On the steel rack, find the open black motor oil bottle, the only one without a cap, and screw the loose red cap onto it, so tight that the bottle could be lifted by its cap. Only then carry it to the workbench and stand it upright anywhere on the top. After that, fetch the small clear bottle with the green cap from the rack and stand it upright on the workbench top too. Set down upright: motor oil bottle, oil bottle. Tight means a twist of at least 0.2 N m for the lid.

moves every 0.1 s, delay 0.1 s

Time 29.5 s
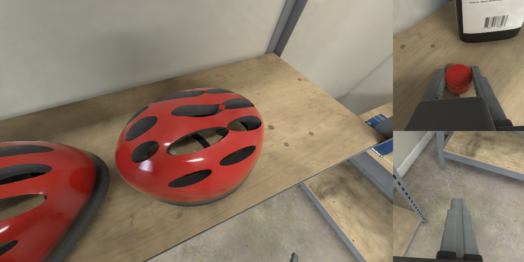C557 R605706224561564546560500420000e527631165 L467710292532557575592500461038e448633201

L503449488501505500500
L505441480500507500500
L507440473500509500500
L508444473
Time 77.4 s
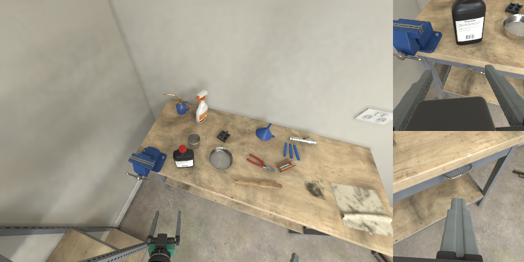C557 R605705224561564547561500420000e527631165 L470675262499555584600501500079e432631164

hold
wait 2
R500502500 L500502500
R500506500e500506500 L500506500e500506500
R500512500e500513500 L500512500e500513500
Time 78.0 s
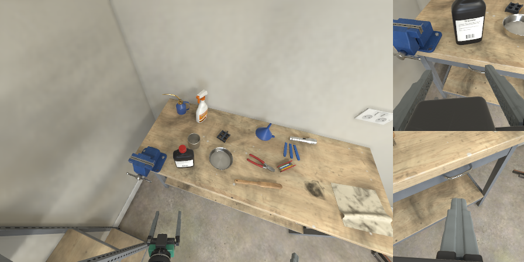C557 R605705224561564547561500420000e527631165 L470675262499555584600501500079e432631164

R500519500e499520499 L500519500e500520500
R500524500e500524500 L500524500e500524500
R500529500e502526501 L500530500e501526500
R500531500e503527502 L500531500e501526501
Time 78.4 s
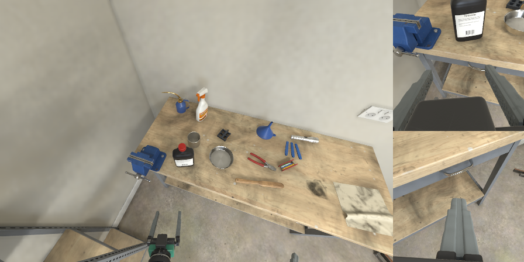C557 R605706223561564547561500420000e527631165 L470675262499555584600501500079e432631164

R500529500e502526501 L500529500e500526500
R500527500e500526500 L500526500e500526500
R500525500e500526500 L500525500e500526500
R500526500e500526500 L500526500e500526500
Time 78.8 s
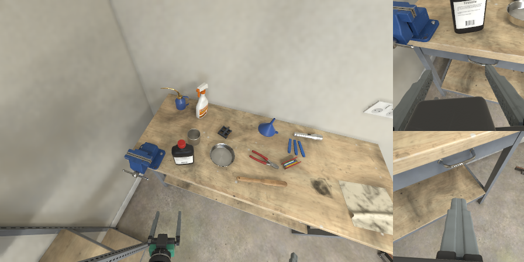C557 R605707224561564547561500420000e527631166 L470677262500554584600501500079e432631165

R500527500e500526500 L500527500e500526500
R500527500e500526500 L500528500e500526500
R500525500e500526500 L500526500e500526500
R500525500e500525500 L500525500e500526500
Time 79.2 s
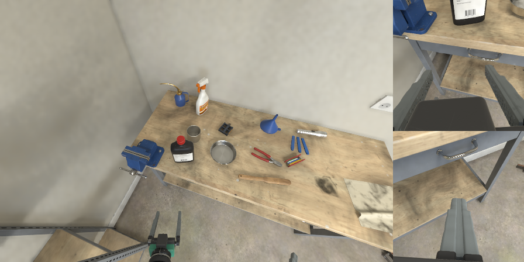C557 R605707224561564547561500420000e528632166 L470677262499554584600501500079e432632165

R500525500e499525500 L500524500e500525500
R500525500e500525500 L500525500e500525500
R500525500e500525500 L500525500e500525500
R500525500e499525500 L500525500e500525500
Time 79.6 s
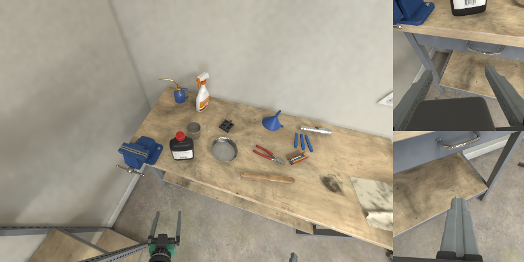C557 R605707224561564547561500420000e528631166 L470677262499554584600501500079e432631165

R500526500e500525500 L500525500e500525500
R500524500e499525499 L500524500e500525500
R500524500e499525499 L500524500e500525500
R500524500e499525499 L500524500e500525500
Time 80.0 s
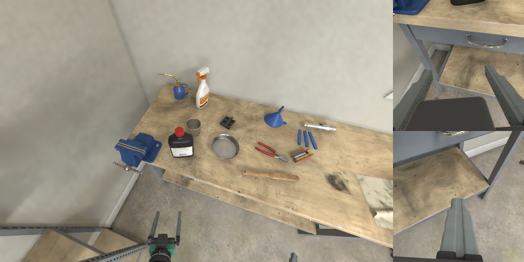C557 R605707224561564547561500420000e528631166 L470677262499554584600501500079e432631165

R500524500e499525500 L500524500e500525500
R500521500e498524499 L500522500e500525499
R500516500e497521498 L500517500e499522499
R500510500e497514498 L500510499e499515499
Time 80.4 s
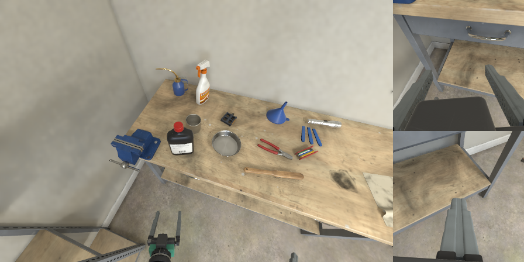C557 R605706224561564547561500420000e527631165 L470676262500554584600501500079e432631164

R500505500
hold
hold
hold
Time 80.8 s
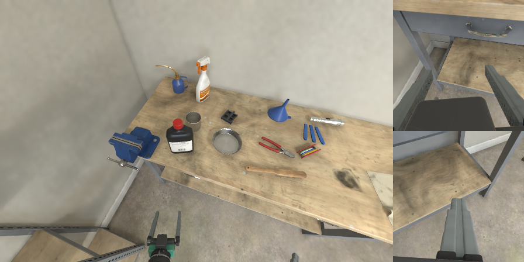C557 R605705224561564547561500420000e527631165 L470675262499555584600501500079e431631164

hold
B499501501
B495505503
B489510506
B482516510
B476522513
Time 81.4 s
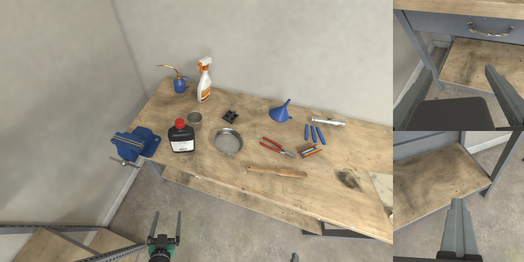C557 R605705224561564547561500420000e527631165 L470675262499554584600501500079e431631164

B470527516
B465532519
B460536522
R499500499 B456539525
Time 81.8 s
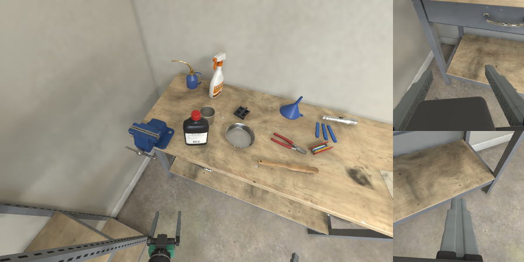C557 R605705224561564547560500420000e527631165 L470675262499554584600501500079e431631164

B452542527
B449545528
B446548529
B444549530
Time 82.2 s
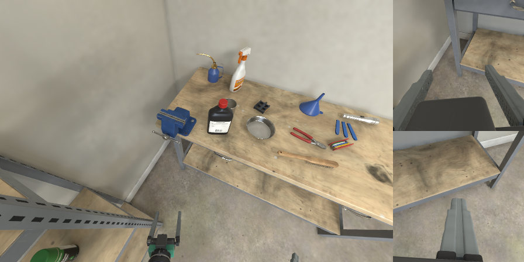C557 R605705224561564547560500420000e526631165 L470675262499554584600501500079e431631164

B443550531
B443550532
B443550532
B444549531
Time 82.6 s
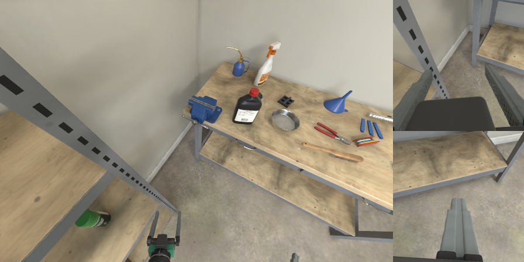C557 R605705223561564547560500420000e527631165 L470675262500555584600501500079e432631164

B446547529
B449545528
L501500501 B452543527
B455540525
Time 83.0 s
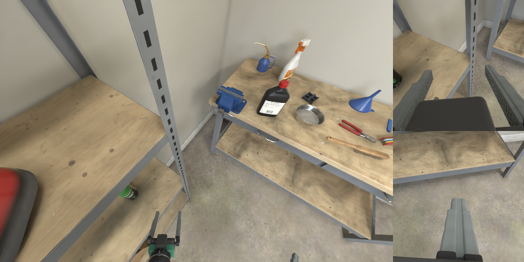C557 R605705223561564547560500420000e524631163 L470675262500555584600501500079e429631161

B460536522
B465531519
B471526516
B476522513
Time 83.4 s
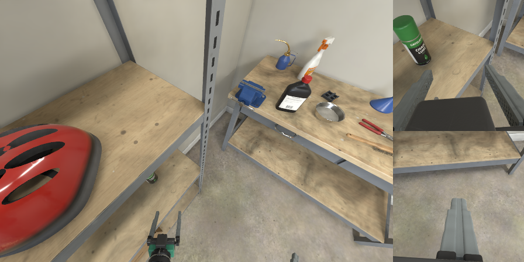C557 R605705223561564547560500420000e525630164 L470675262500555584600501500079e430631163

B482517510
B488511507
B494505504
hold
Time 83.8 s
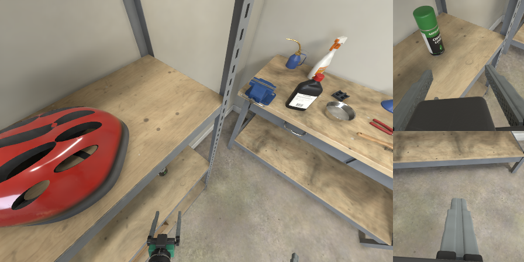C557 R605705223561564547560500420000e526631165 L470675262499555584600501500079e431631164

hold
hold
hold
L487503497500496500500
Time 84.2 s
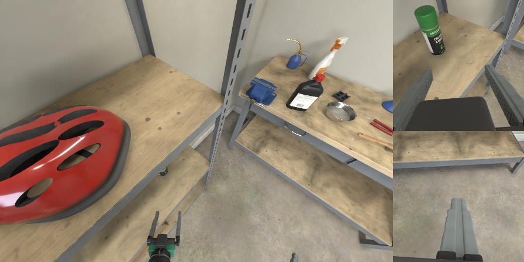C557 R605705224561564547561500420000e527631165 L470675262500554584600501500079e432631164

L472506494499491499500
L455510490498486499500
L445512488498482499500
L440513486498480500500
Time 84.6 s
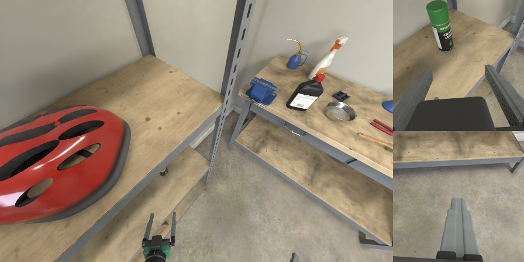C557 R605705224561564547561500420000e527631165 L462677260493555583600500509079e431630161

L439514485498478500500
L439513484498478500500
L439513484499478500500
L437513483499478500500
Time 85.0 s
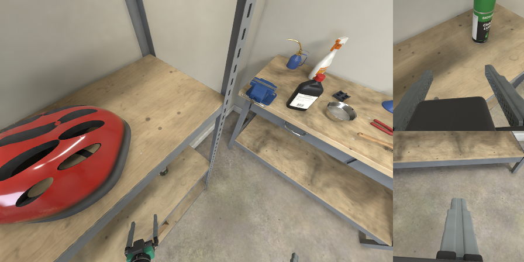C557 R605705224561564547561500420000e527631165 L441681255474558577595500533079e435628154

L437513482499478500500
L436513481498478500500
L436512480498478499500
L436512480499478499500
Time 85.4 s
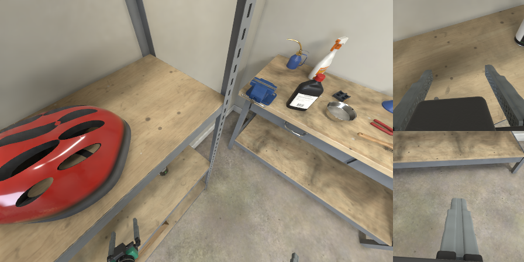C557 R605705224561564547561500420000e527631165 L420686249455559567583500556079e447628151

L437512480499478499500
L437512479499478500500
L437512479498478500500
L438512480498478499500
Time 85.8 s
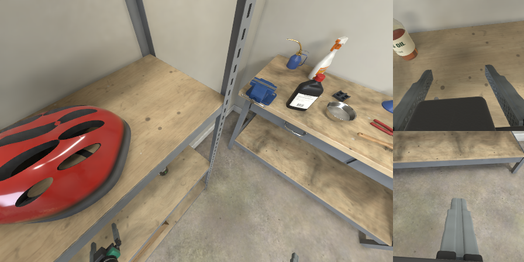C557 R605705224561564547561500420000e527631165 L398690242441561553566499575079e459630158

L440511481498479499500
L445510483499481499500
L453509484499484499500
L463507487499488499500
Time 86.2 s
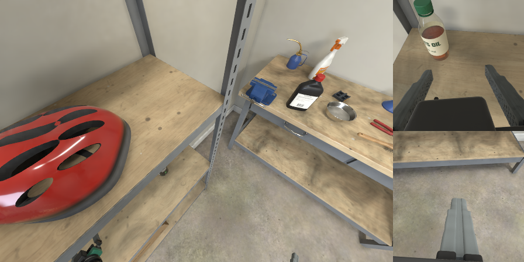C557 R605705224561564547561500420000e527631165 L378695236430562536546500589079e458633171

L472505491499491499500
L483503495
L491501498
L498500499
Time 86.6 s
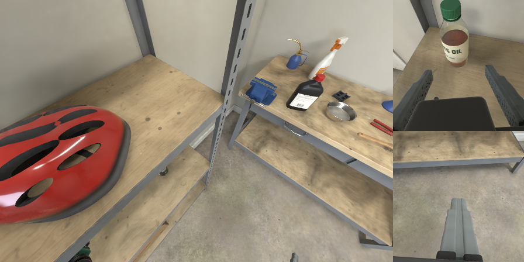C557 R605705224561564547561500420000e527631165 L367697232428563528535499594079e454635177

hold
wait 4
L500500501
hold
hold
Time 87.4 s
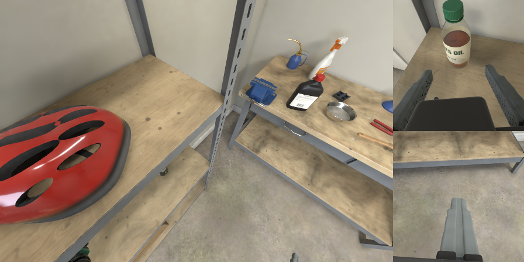C557 R605705224561564547561500420000e527631165 L366697232427563527534500594079e453635178

hold
L489505504
L477511508
L463516514
L456518516
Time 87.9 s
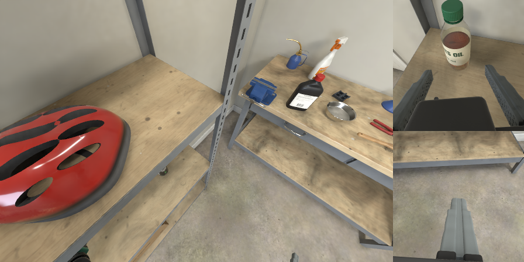C557 R605705224561564547561500420000e527631165 L363698233427563527535500594079e450635180

L456517516
L461515514
L469512512
L477509509
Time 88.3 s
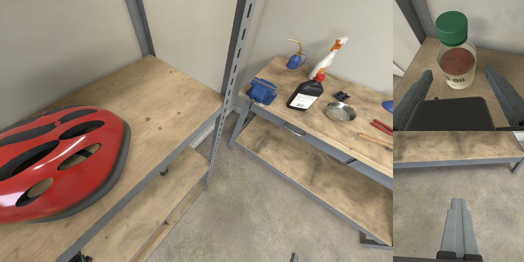C557 R605705224561564547561500420000e527631165 L348704239427563527535500594079e436634191

L487506505
L494503502
L499501501
hold
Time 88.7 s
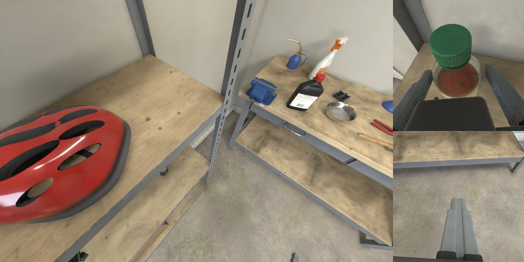C557 R605705224561564547561500420000e527631165 L342707241427563527535500594079e427631197

hold
L500500500500500500473
hold
hold
hold
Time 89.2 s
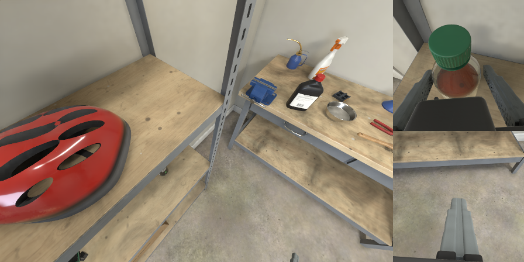C557 R605705224561564547561500420000e527631165 L342707241427563527534500594067e427631197

hold
hold
L501498500500500500496
L502488499
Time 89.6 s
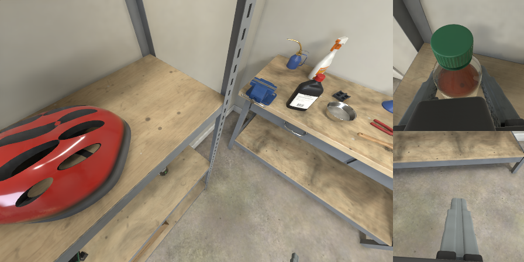C557 R605705224561564547561500420000e527631165 L342707241427563527534500594056e427631197

L506476498500502500500
L519467496500506500500
L535465492500511501500
L548465489500514501500
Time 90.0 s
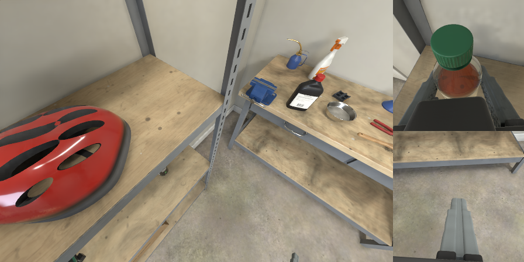C557 R605705224561564547560500420000e527631165 L344700240428564528536500593056e434633192

L552465487500516501500
L551466488500517501500
L549468489501516501500
L545473490501515501500
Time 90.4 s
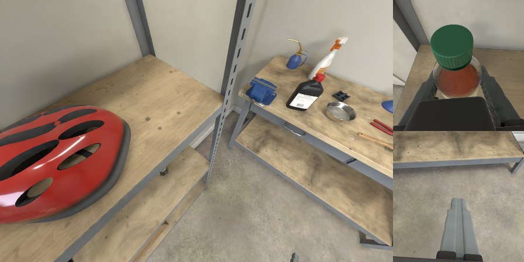C557 R605705223561564547560500420000e527631165 L362688236434564540552500585056e452635180

L539477491501513501500
L530482493500511501500
L522486495500508500500
L513492497
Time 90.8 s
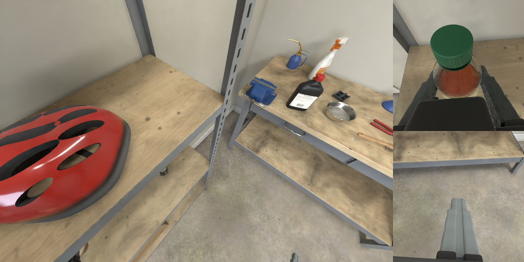C557 R605705223561564547560500420000e527631165 L376680233442563551566500575056e466632173

hold
L501499499
hold
hold
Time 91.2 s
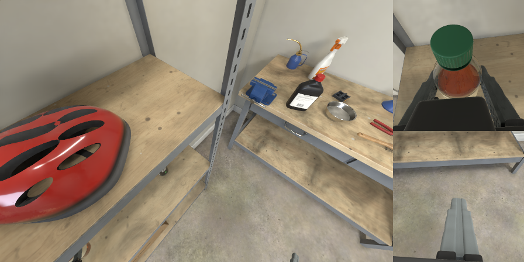C557 R605705224561564547561500420000e527631165 L380678232444563554569500573056e469631173

hold
hold
hold
L499500499
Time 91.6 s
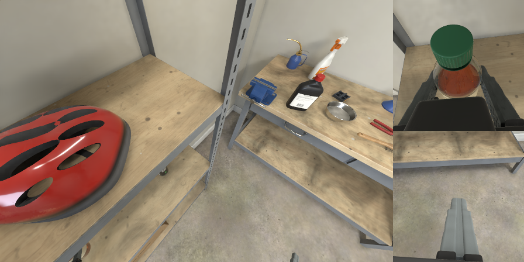C557 R605705224561564547561500420000e527631165 L380678232444563553569500573056e469631173

hold
hold
hold
hold
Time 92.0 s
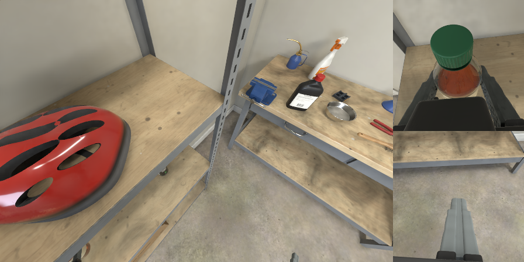C557 R605705224561564547561500420000e527631165 L379678232444563553569500573056e469631173

B502497498
B505492494
B508486489
B511480484
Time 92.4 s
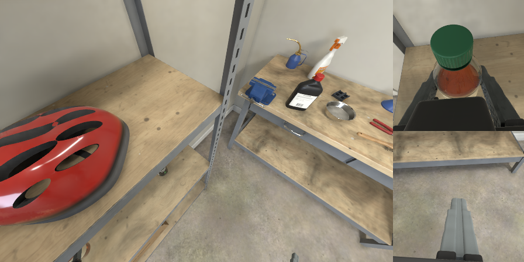C557 R605705223561564547560500420000e527631165 L379678232444563553569500573056e469631173

B514474480
B517469476
B519464472
B522458468
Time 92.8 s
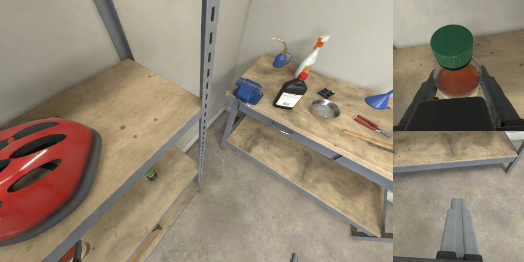C557 R605705223561564547561500420000e527631165 L379678232444563553569500573056e469631173

B524453464
B526449460
B528446457
B530442455
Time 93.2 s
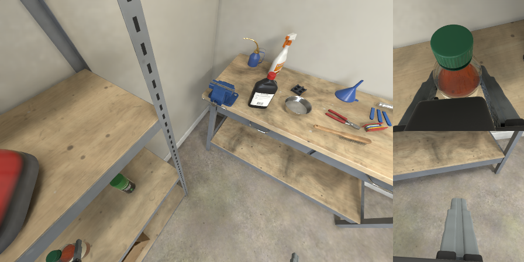C557 R605705224561564547561500420000e527631165 L379678232444563553569500573056e469632173

B532439453
B533436450
B534433448
B534431447
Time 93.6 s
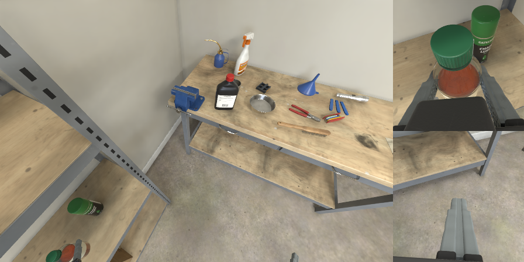C557 R605705224561564547561500420000e527631165 L379678232444563553569500573056e469632173

B535430447
B535430446
B535430446
B535431446
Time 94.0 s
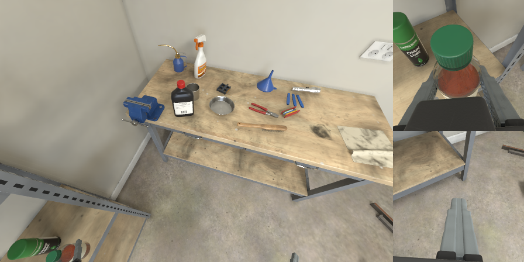C557 R605705224561564547561500420000e530631166 L379678232444563553569500573056e472631175

B535432447
B534433449
B533435450
B532438452
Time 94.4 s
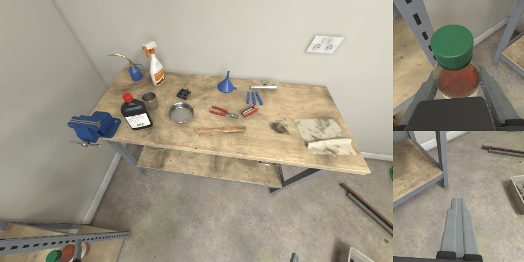C557 R605705224561564547561500421000e527631165 L379678232444563553569500573056e469632173

B530441454
B528444457
B527448460
B525453463
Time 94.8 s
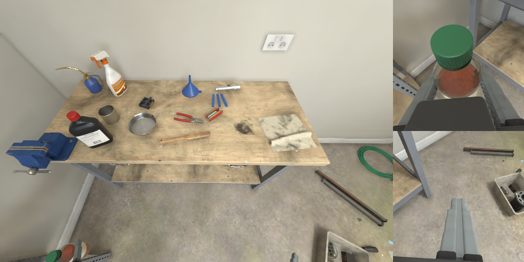C557 R605705224561564547561500421000e529631166 L379678232444563553569500573056e471632174

B523457467
B520462470
B517468474
B514473479
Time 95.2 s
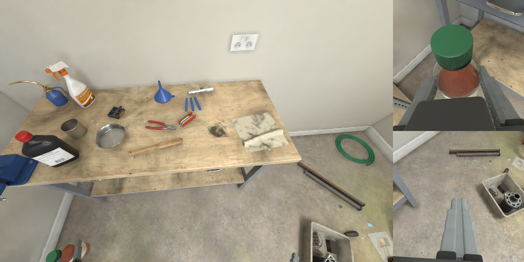C557 R605705224561564547561500420000e526631165 L379678232444563553569500573056e468631173

B512479484
B509485488
B505491492
hold
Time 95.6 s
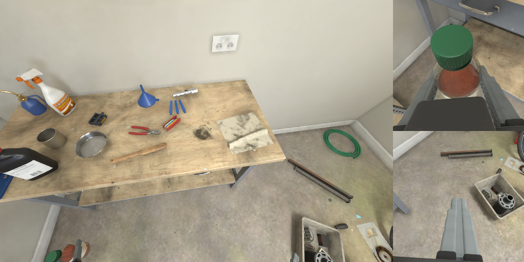C557 R605705224561564547561500420000e526631165 L380678232444563553569500573056e468632173

hold
hold
hold
hold
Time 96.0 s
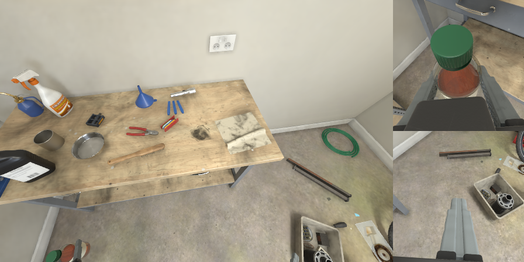C557 R605705224561564547561500420000e527631165 L379678232444563553569500573056e469631173

hold
hold
R500498500 L500497500
R500492500e500492500 L500491500e500492500
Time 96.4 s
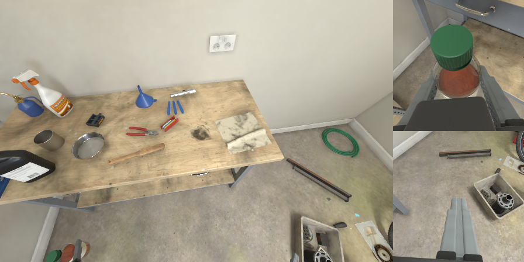C557 R605705224561564547561500420000e527631165 L379678232444563553569500573056e469631173

R500483500e500483500 L500482500e500483500
R500474500e499475499 L500474500e500475500
R500469500e498473499 L500469500e500474500
R500469500e498473498 L500469500e500474500
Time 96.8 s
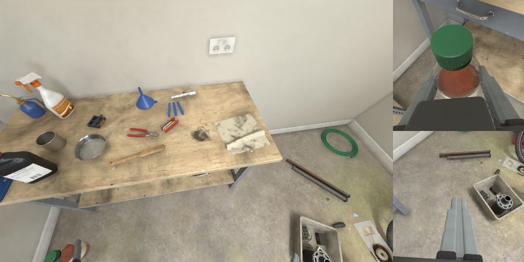C557 R605704224561564547561500420000e526630165 L379677232444563553569500573056e469631173

R499473500e499474499 L500472500e500474500
R499475500e500474500 L500474500e500474500
R500475500e500474500 L500474500e500474500
R500475500e500474500 L500474500e500474500
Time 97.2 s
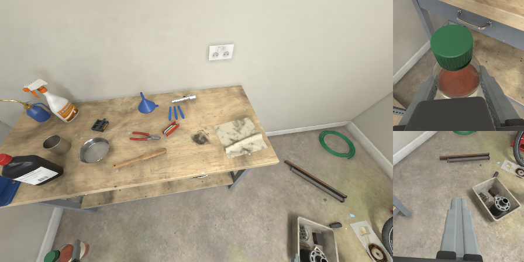C557 R605703223561564547561500420000e526630164 L379676232444563553569500573056e469631173

R500476500e501475501 L500476500e500474500
R500481500e503476502 L500481500e499475500
R500489500e503484502 Le499483500
L500495500
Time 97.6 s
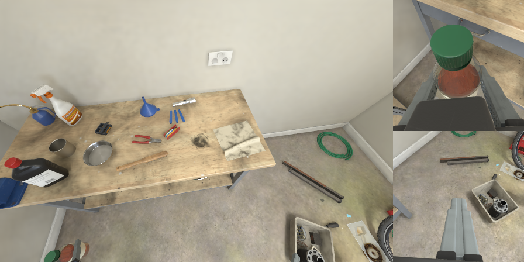C557 R605704223561564547561500420000e526630165 L379677232444563553569500573056e469631173

hold
hold
hold
hold
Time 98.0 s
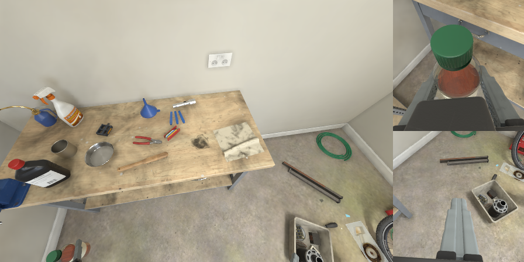C557 R605705223561564547561500420000e527631165 L379678232444563553569500573056e469631173

L495498514500502500500
L490497529500504500500
L484495547500506500500
L481493557500506500500
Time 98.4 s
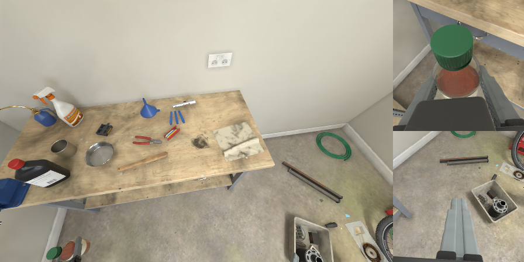C557 R605705223561564547561500420000e526631165 L378678236445563554570500571056e465632173

L479493562500506500500
L478492564500506500500
L478493564500505500500
L478493564500504500500
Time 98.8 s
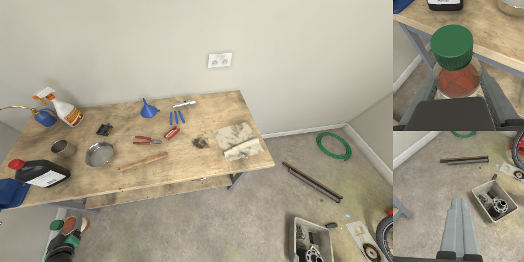C557 R605705224561564547561500420000e527631165 L371676256449563558575500566056e449635181

L478493564500503500500
L478492564
L478492563501502500500
L478493561
